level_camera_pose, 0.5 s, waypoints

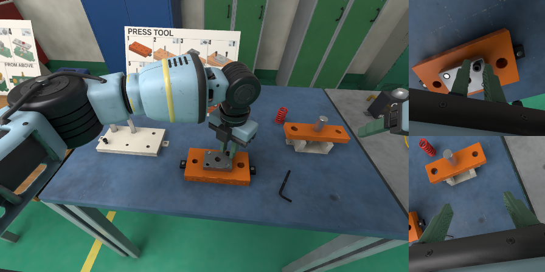R 368 256 251, 13 84 53, 97 0 -25, 80. L 68 395 327, 0 100 1, 76 1 -64, 21. Base. Head 7 46. Camera 458, 0 72 70, 100 0 0
R592564313513584553597500475080 L517599332500600501576501436021 B500500500 E500500

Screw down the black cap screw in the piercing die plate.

L517599332501600501595500470021 E499500
